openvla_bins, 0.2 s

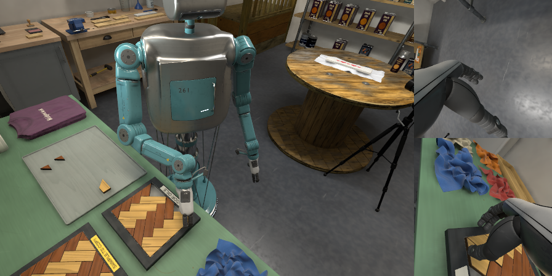R -76 311 896, -7 75 66, 6 66 -75, 43, tips 16 18 124, 24 76 125, 7 77 126. L 285 218 1454, 7 43 90, -26 -86 43, 96, tips 15 12 123, 21 -106 124, 4 -106 125. Base. Camera 1680, 7 -75 -66

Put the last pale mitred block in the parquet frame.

126 127 127 128 126 126 120 127 126 128 128 129 128 128 128 128 128 128 128 128 128 128 255 128 128 128 128 128 128 128 128 128 128 128 128
